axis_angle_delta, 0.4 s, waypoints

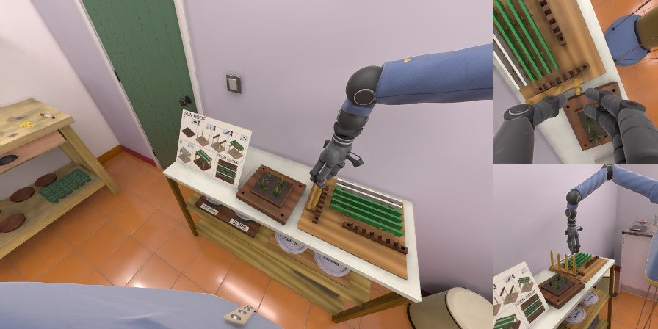R 673 -20 213, 0 0 -100, -85 53 0, 29, tips 0 -27 177, 15 25 178, -15 25 178. Base. Camera 130 33 746, 63 33 -70, 46 -89 0

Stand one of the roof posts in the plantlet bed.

position: 0.0 -0.1 -4.3; rotation: 0.69 -0.73 -0.03 0.1; gripper: 3.0; thumb: 0.0 0.0 0.0; index: 0.0 0.0 0.0; middle: 0.0 0.0 0.0
base: 0.0 0.0 0.0
